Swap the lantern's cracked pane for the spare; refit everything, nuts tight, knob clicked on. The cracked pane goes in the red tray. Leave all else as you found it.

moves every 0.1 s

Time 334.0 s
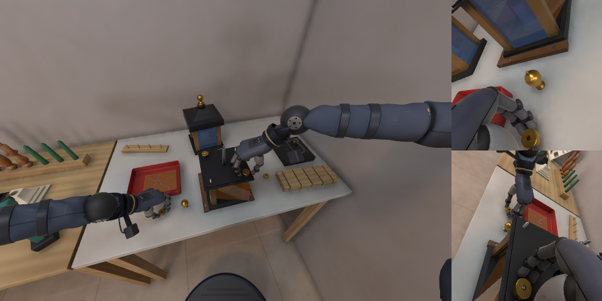C545 R514603329500600500400500498031t515524625i523569626m506570626r490540566l479539559e606538296 L436645312500600500437500423019t514471624i524437626m506436625r490457556l478458551e360559255 E500545

R500501500501453500500e479520521
R500501500501448500500
R499500500500447500500e463512526
R499500500500447500500e458506525
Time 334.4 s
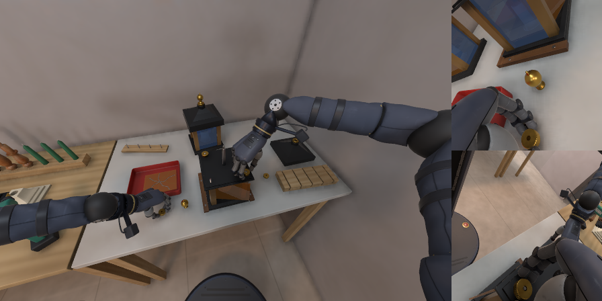C545 R514604328499600500426500433031t515524625i523569626m506570626r490540566l479539559e595546305 L436645312500600500437500423019t514471624i524437626m506436625r490457556l478458551e360559255 E500545

R500500500501447500500
R500501500501447499500e456501519
R500501501501447498500
R500500501501447498500t500506500i500494500m500494500e459495512
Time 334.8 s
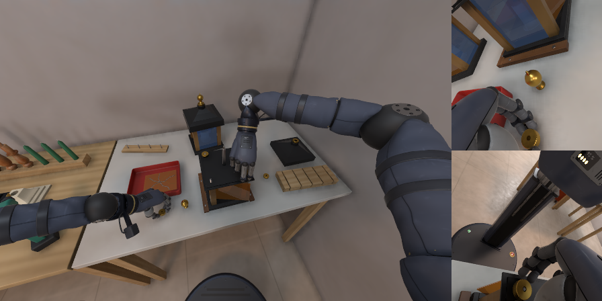C545 R514604328498600500485499401031t515524625i523569626m506570626r490540566l479539559e577547313 L436645312500600500437500423019t514471624i524437626m506436625r490457556l478458551e360559255 E500545

R500500500502447499500e462479507
R500500500502457499500e469469502
R501500500501477499500t501511497i500495498m500495498r500500499l500500499
R501500501t502522492i499490496m500491495r500500497l500500497
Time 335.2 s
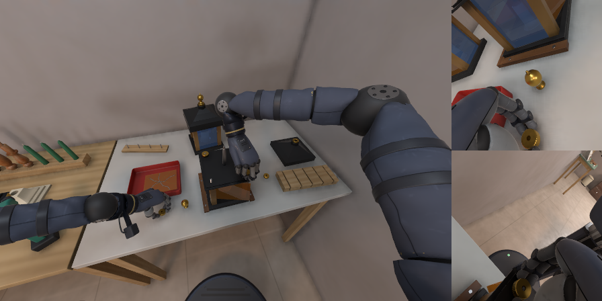C545 R514604329499600500551500414020t516529625i523564626m506563625r490540566l479539559e566539315 L436645312500600500437500423019t514471624i524437626m506436625r490457556l478458551e361559256 E500545

Rt501519493i499492497m500493496l501500497
Rt501519494i499491498r500500497
R501499500501510499500t502524491i498488496m500490496r500500497l501501498
R501499500500530499500t503527489i498487495m500489495l501500498e515500497
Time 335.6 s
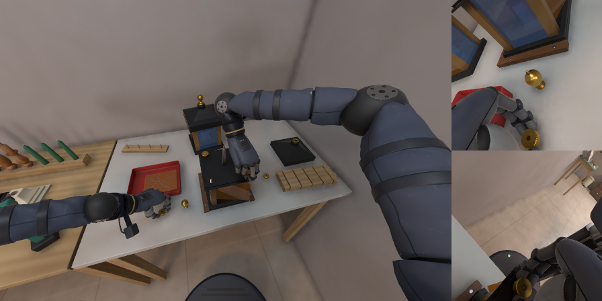C545 R514604329500600500547500412018t515531624i524563625m506563624r490540562l479540556e566539315 L436645312500600500437500423019t514471624i524437626m506436625r490457556l478458551e361559255 E500545

R501500500500546500500t502522492i498490496m500491496r500500497l500500498
R501499500500552501500t502517495i499492498m499493498r500500497l500500498e536501491
R501499499500553501500t503519494i498491498m499492497l500500498
R501499499500553500500t504520493i498490497r500501498l500501498e541497485
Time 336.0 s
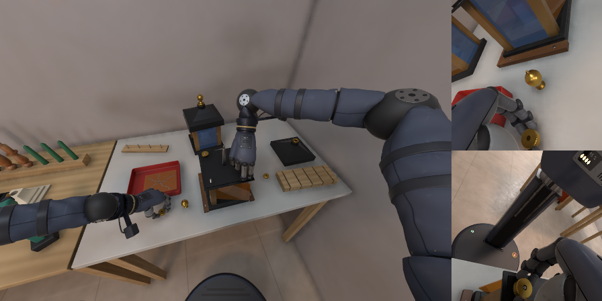C545 R514604329500600501477500403018t514531624i524563625m506563625r490540559l479540553e579540312 L436645312500600500437500423019t514471624i524437626m506436625r490457556l478458551e360559255 E500545

R500499499499553500500t504517494i498492497m500493497r500501498e542494481
R500499499500554501500t504514496i499493498m500494498l500501499e542490477
R500499499500554501500t503513496i499494498m500495498r499501499l500501499
R500499499500553501500t503516495i499492498m500494498e533483474
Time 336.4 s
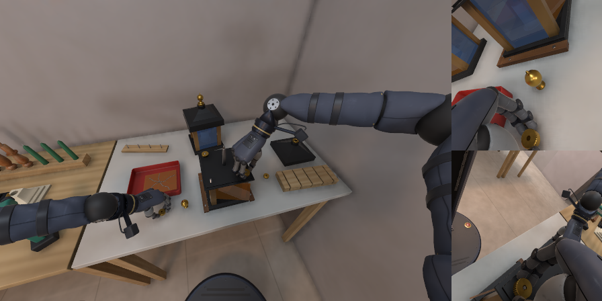C545 R514604329500600500415500447018t515530624i523564625m506563624r490541557l478541552e596536303 L436645312500600500437500423019t514471624i524437626m506436625r490457556l478458551e360559255 E500545

R500500500500552501500r499501499
R500499499500551501500t503517494m500493497r500502499e511462476
R499499499500545501500t502516495
R499499499501530500500
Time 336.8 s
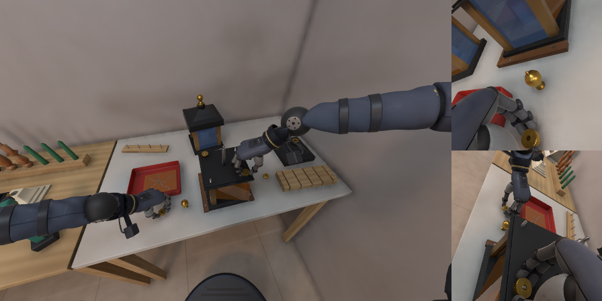C545 R514604329500600500401500516018t515530624i524564625m506563624r490543556l478542551e601522293 L436645312500600500437500423019t514471624i524437626m506436625r490457556l478458551e360559255 E500545

R499499499501518500500
R499499500500513500500t503515496m500494498
R499499500500512500500
R499499500500512500500t503514496i499494498m500495498e476472495
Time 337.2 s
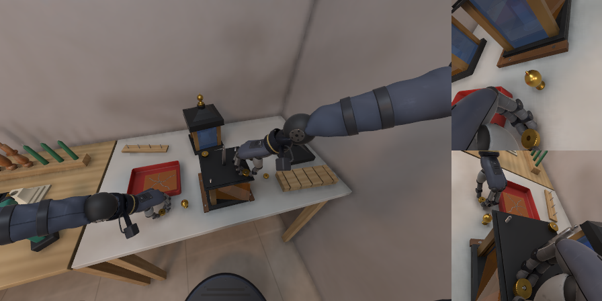C545 R514604329499600500408499539018t515530624i524563625m506563624r490543556l478542551e594509290 L436645312500600500437500423019t514471624i524437626m506436625r490457556l478458551e360559255 E500545

R500500500500513499500t503513496i499495498m500496498e482480495
R500500499500513499500t502510497i499496498m500497499e491490497
R500500499500513500500t502512497i499495499e497496498
R499500499499517500500t503516495i499492498m499494498e512513503
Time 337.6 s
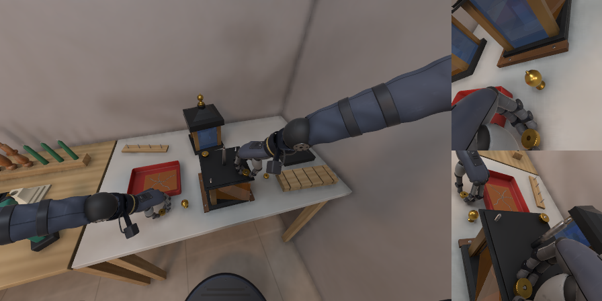C545 R514604328500600500417500555019t515530624i524564625m506564625r490543556l478542551e589504289 L436645312500600500437500423019t514471624i524437626m506436625r490457556l478458551e360559255 E500545

R499500499500524500500t504520493i498490497m499491496e526532508
R500500500500529500500e524535511
R500499501500532500500
R499499501500540500500t504518494m500492497
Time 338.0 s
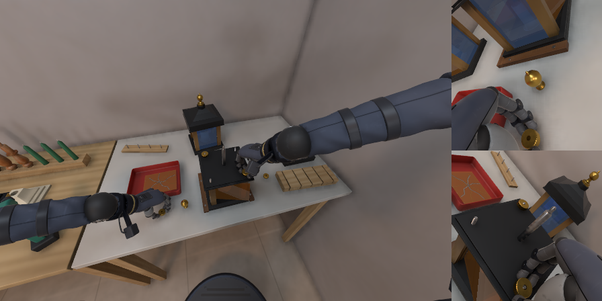C545 R514604328499600500439500579017t516531624i523564625m506563624r490543556l478542551e596515293 L436645312500600500437500423019t514471624i524437626m506436625r490457556l478458551e360559255 E500545

R499499500500548500500t502519493i499489496e469498519
R499499501500553500500
R499500501500554499500e448493521
R500499501500553499500
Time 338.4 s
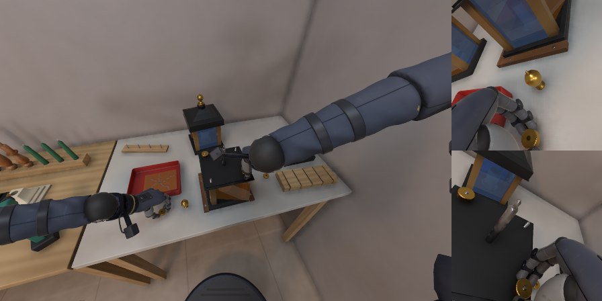C545 R514604329499600500514500599017t515530624i524563624m506562624r490543556l478542551e580514302 L436645312500600500437500423019t514471624i524437626m506436625r490457556l478458551e360559255 E500545

R500499501500553499500i498491497
R500499501499554500500e463513517
R500499501499554500500 Lt503492498i499506498
R501499501499554500500
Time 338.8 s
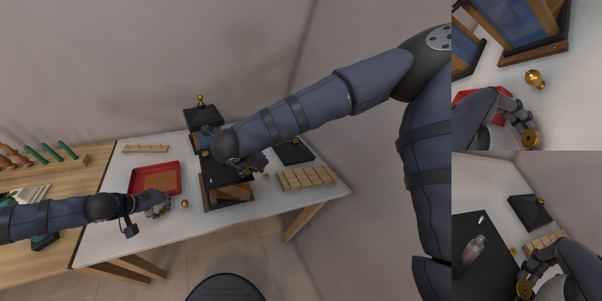C545 R514604329499600501579501561017t514530624i523563624m506562624r490543556l478542551e564518308 L436645312500600500437500423019t515471624i524437626m506436625r490457556l478458551e360559255 E500545

R501499500499552499500t504521493e475509507
R501499500499544500500e481503503
R501500499498536500500e473480491 Lr500500501l501500501
R501499500499532500500t504518495i499492498m500494498e459462479 Lt501492498
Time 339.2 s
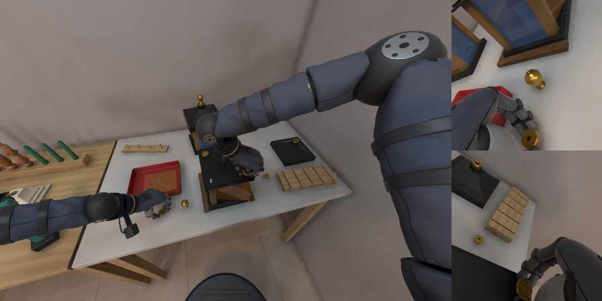C545 R514604328499600500600501501017t515530624i523563624m506562624r490543556l478542551e554518308 L436645312500600500437500423019t515471624i524438625m506436625r490457556l478458551e360559255 E500545

R500499500500523500500t501508498i499497499m500498499e466469481 Lt501491498
Rt499500500i500501500m500501500 Lr500500499
Rt499498500i500501500m500502500 Ll500500499
R502500501t499496500i500502500m500502500
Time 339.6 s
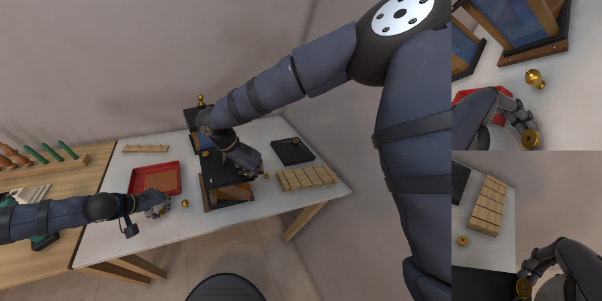C545 R514604328500600501598500481021t514528624i524565625m506564624r490543556l478542551e546510304 L436645312500600500437500423019t515471624i524438625m506436625r490457557l479458552e361559255 E500545

Rt500497500i500503500m500503500
Ri500502500m500503500
Rt501498500
R500500500500499500500i500501500m500502500r500499502l500499504
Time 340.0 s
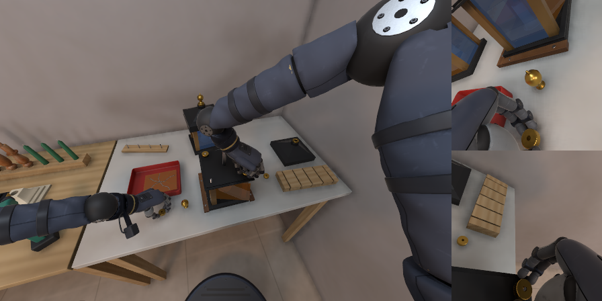C545 R514604329500600500598501481027t514525624i524567625m506567625r490543556l478542551e546510304 L436645312500600500437500423019t515471624i524437625m506436625r490457556l478458551e361559255 E500545

R501500499500483500500i500502500r500498506l500499503e512505504
R500500499500462500500m501502500r500499504l501498506e526511508
R500501500500450500500r500498506l501499504e533512508
R500500500500447500500m500501501r500499505l500500503e536512506 Lt501493498r500500501l500500501
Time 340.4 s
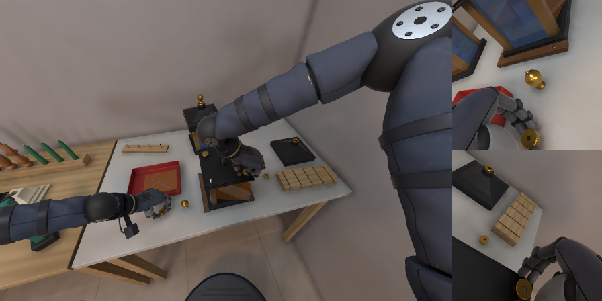C545 R514604329500600500596500526030t515524624i524569625m506569625r490541561l479539557e555513306 L436645312500600500437500423019t515471624i524438625m506436625r490457556l478458551e361559255 E500545

R500500500501447500500l500500502e542516505
R500500500501448501500i500501500r500500502
R500500500501448501500r500500501 Lt501491498
R500499500501448500500l500500501 Lt502489497i499506498m500503499r499500499
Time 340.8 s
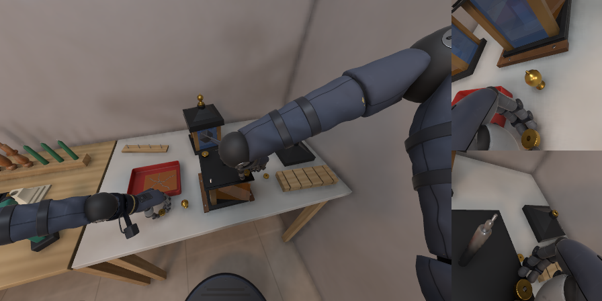C545 R514604329499600500558501581030t515524624i524569625m506570626r490540565l478539559e572517306 L436645312500600500437500423019t515471624i524438625m506436625r490457557l478458552e360559255 E500545

R500500500501448500500e548501483 Li498507498l500500499
R500500500500447500500
R500500500500447500500m501500500e549506477 Lr500499499
R501500500500448501500
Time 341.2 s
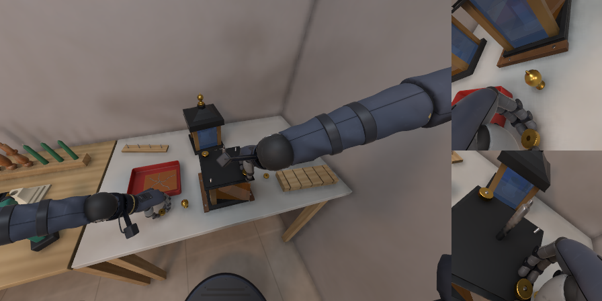C545 R514604328500600500484500599031t515524624i524570625m506570625r490540566l478539559e592519298 L436645312500600500437500423019t515470624i523437625m506436625r490458556l478458551e360559255 E500545

R501500500500455501500e530501480 Lt502489497
R501500501500464501500
R500500501500469500500
R500500501500471500500
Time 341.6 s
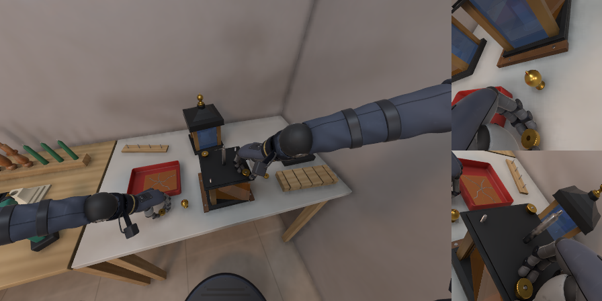C545 R514604328500600500426500567030t515524624i524570625m507569625r490540566l478539559e600518292 L436645312500600500437500423019t515470624i523437626m506436625r490457556l478458551e360559255 E500545

R500499501501473501500e506505498
R500500502501475501500e516527503
R501501501500475500500e520542506
R501500500500474500500
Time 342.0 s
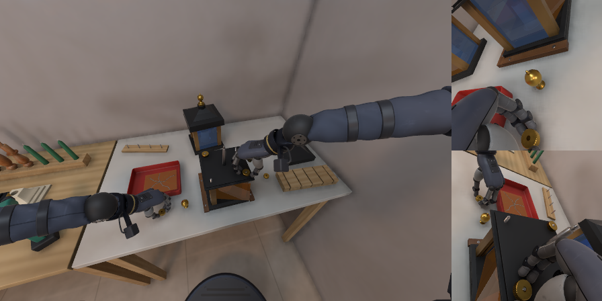C545 R514604329500600500406500535031t515524624i524570625m507570625r490540566l478539559e605526293 L436645312500600500437500423019t515470624i523437626m506436625r490457556l478458551e360559255 E500545

R501500500500470500500
R500500500500465500500
R499500500500460500500
R499500500501454500500e480522521
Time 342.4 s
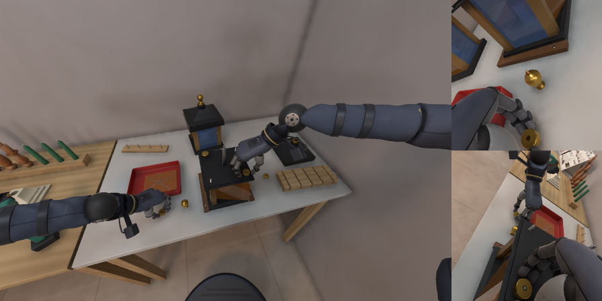C545 R514604329500600500401500486031t515524624i524570625m507570625r490540566l478539559e605540297 L436645312500600500437500423019t515470624i523437626m506436625r490457556l478458551e360559255 E500545

R500500500501449500500
R500500500500447500500e464513526
R499501500500447500500e459507525
R499501500501447500500
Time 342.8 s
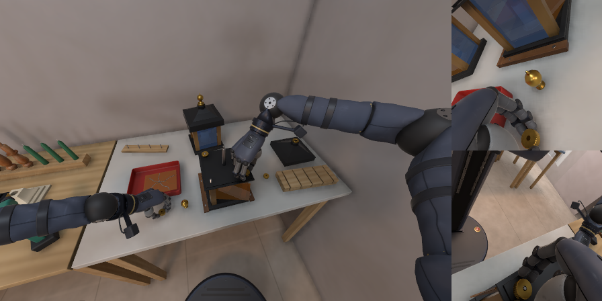C545 R514604328499600500438499422031t515524624i524570625m507570625r490540566l478539559e591546307 L436645312500600500437500423019t515470624i523437625m506436625r490457556l478458551e360559255 E500545

R500501500501447499500e457502519
R500500501501447499500
R500500501501447499500t500504501i500497501m500495500e460495512
R500501500502447499500e463485508
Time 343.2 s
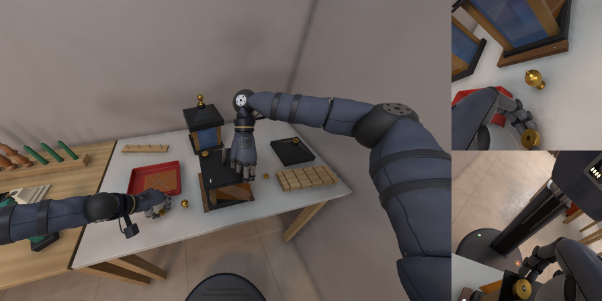C545 R514604328498600499510499401029t515525624i524569625m507569626r490540566l478539559e574547314 L436645312500600500437500423019t515470624i523437626m506436625r490457556l478458551e360559255 E500545

R500500500502453498500t500504500i500496500m500495500e470481504 Lt501489498
R500500500501473498500t500503499m500498499
R501500501501491499500t501514496i499493498m499494498r500500498l501500499
Rt502525491i499488496m499489495r500500497l501500497 Lt501491498i499507498m500502500
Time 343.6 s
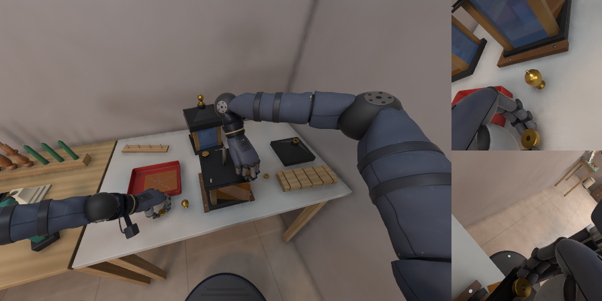C545 R514604329499600500551500414021t515529624i524565625m506564625r490540566l478539559e567542315 L436645312500600500437500423019t514470624i523437625m506436625r490457556l478458551e361559256 E500545

Rt503531488i498485495m499486494 Lt501493498i500505498
R501500500500507499500t505534485i498484494m499485493r500500497l501500497e502493498 Lt501496499i500503499m500501500r500501501l501500501
R501500500500526499500t505532486m500486494r500500497e509488496 Lr500501502l501501502
R502500500500544500500t505529488i498486496m500489495l500500498 Lr500501503
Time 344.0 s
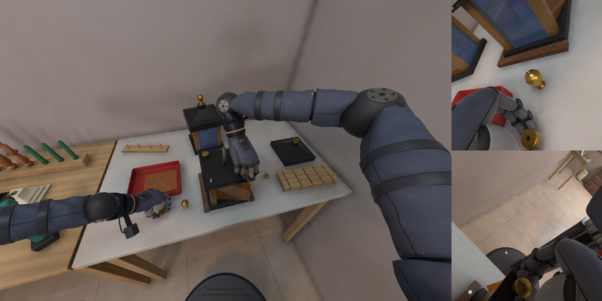C545 R514604328500600500538500407016t514531624i524564625m505561624r490540562l479540556e568540315 L436645312500600500437500423020t514471624i524437625m506435626r490458557l478459552e361559255 E500545

R502499500500552500500t505525490i498488496m500491496r500500497l500500498 Ll501501502
R502499500500554500500t505520493i498491497m500493497l500500498 Lr500501502
R502500499500554500500t505514496i498494498m500496498r500501497l500501498e543499485
R502500499500554501500t504510498i498496499m500498499l500501498 Lt502494498i499504499
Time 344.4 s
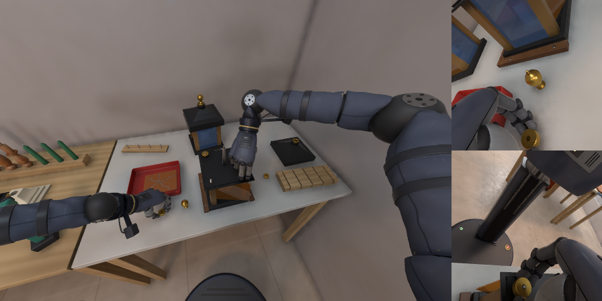C545 R513604329500600501463500407017t514531624i524564625m506562624r490540559l479540553e583541310 L436645312500600500437500423020t514471624i524437625m506435626r490459560l479460554e360559255 E500545

R501500499500554501500t503507498i499497499m500499499l500501498e545494477
R501499499499554501500r499501499e541490475 Lm500502499
R501500499499554501500t503511497i499495499m500497499l500501499 Lt502491498i499506499m500504499r500499499l500500499
R500500499500553500500t504518495i499492498m500493498r500502499e529476473 Lt502487497i499508498m500505498r500499498l500499498
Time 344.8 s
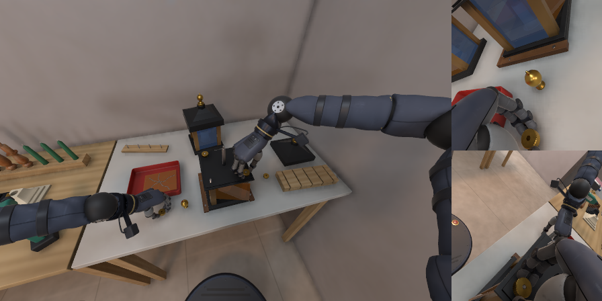C545 R514604329500600500409500459019t515530624i524565625m506563624r490541557l478541551e599537301 L436645312500600500437500423019t514471624i524437626m506436625r490459560l479460554e360559255 E500545

R500499499500550501500t504526490i498487496m500489496 Lt502485496i499509497m500506498r500499497
R499499499500546501500t504526490i498486496m500489496r500501499e503458480 Lt502487496i499508497m500505498
R499499498500535501500t504525491 Lt501489498i498507498m500504499r500499498l500499499
R498499498500522501500t505523492i498487496m500491497 Lt502491498i498506499m500503499
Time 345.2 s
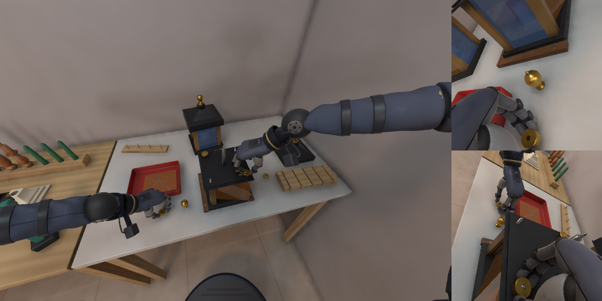C545 R514604329500600500402500522017t514531624i524564625m506562624r490543556l478542551e601522293 L436645312500600500437500423018t514470624i524438625m506436625r490457557l478459552e360559255 E500545

R498499499500515501500t505519494i498490497m500493498e484470494
R499499499500513500500t505515496i498493498m500495499 Lt502493498i499505498m500502499
R499500499500513500500t504511497i499495498m500498499 Lt501495499i499504499m500501500r500500501l501501500
R499500499500513500500t503508498i499496499m500499499e474469494 Lt501496499i500503499r500501502l501501501
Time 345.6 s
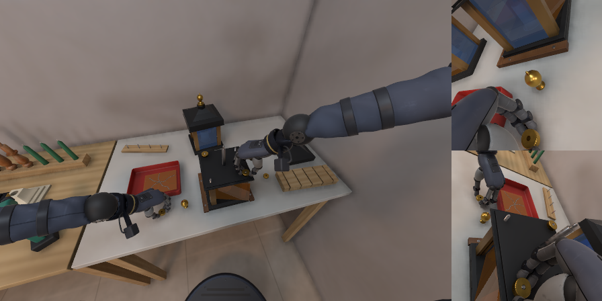C545 R514604329500600500408500539018t515530624i523564625m506562625r490543556l478542551e594509290 L436645312500600500437500423019t515471624i524437626m506436625r490457556l478458551e360559255 E500545

R499500498500513500500t503506498i500497499m500500499e482480495 Lr500501503l501501502
R499500499500513500500t503507498r500500501l500500501e490490497 Ll500501502
R499500498499516500500t503510498i499495499m500497499e505505501 Lr500501502l500501502
R499500498499522501500t504516496i498492498m500494498e523526506
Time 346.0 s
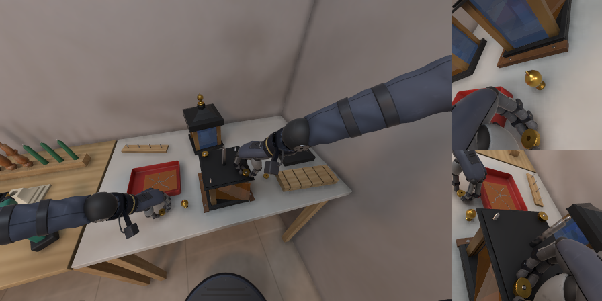C545 R514604329501600500419501558019t515530624i524564625m506563625r490543557l478542552e590505289 L436645312500600500437500423020t515471624i524437626m506435626r490458559l478460554e360559255 E500545

R499500499500528501500t504523492i498488496m500490496e527537510
R500500500500531501500t504521493i499490497m500491497r500500499 Lr500500501l500500501
R499500500500538500500t504518494i499491497m500492497l501500499
R498499500500546500500t503516495i498492497
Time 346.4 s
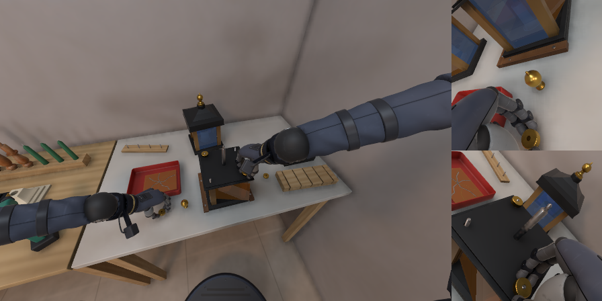C545 R514604329500600499453500588017t516531624i524564625m506563625r490543557l478542552e595516294 L436644312500600500437500423020t515471624i524437626m506435626r490459561l478460555e360559255 E500545

R499500500500551500500t502514496i498493498m500495498e459496522
R499500501500553500500t502513496i498494498
R499499501500554500500e447494519
R499500501500554499500
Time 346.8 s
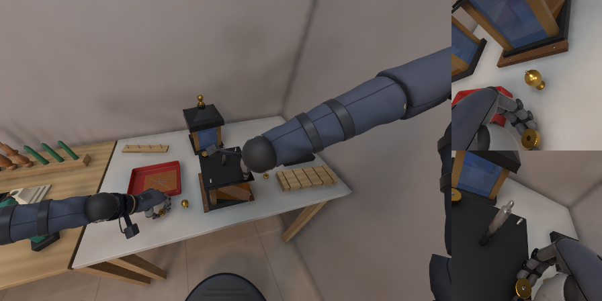C545 R514604329499600500528500596018t516530624i523564625m506562625r490542556l478542551e577515303 L436645312500600500437500423020t515471624i524437626m506435626r490459561l478460555e360559256 E500545

R499500501500553499500t502515495
R500499501500553500500t502517495i499493498m500494498e469518516
R500500501499553500500t503518495i499492498
R501500501499553500500t503519494m499492497e475511508
